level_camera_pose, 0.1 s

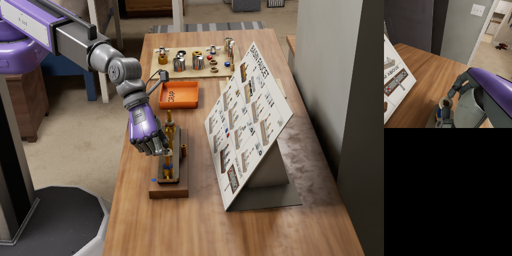R -91 711 1027, 43 90 -1, -2 0 -100, 4, tips 17 28 105, 19 61 104, 7 33 77, -8 29 70, -17 31 62. Camera 824, -2 53 85, 100 4 0
R477678507543590499498500400004t500500500i500500500m500500500r500500500l500500500

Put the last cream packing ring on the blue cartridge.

R477679507543590499498500400002t500501499i500496498r500500498l501500501
